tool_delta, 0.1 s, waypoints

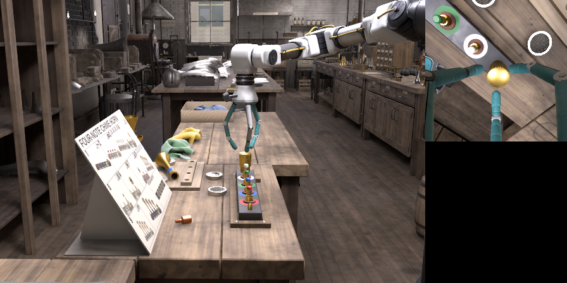R 101 349 1491, 0 100 0, -20 0 98, 46, tips 0 -28 199, 26 15 199, -26 15 199. Base. Camera 471, 0 22 98, 100 1 0

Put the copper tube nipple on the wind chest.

R536457487500500422482t500505499i493496498m506496499 B500500500
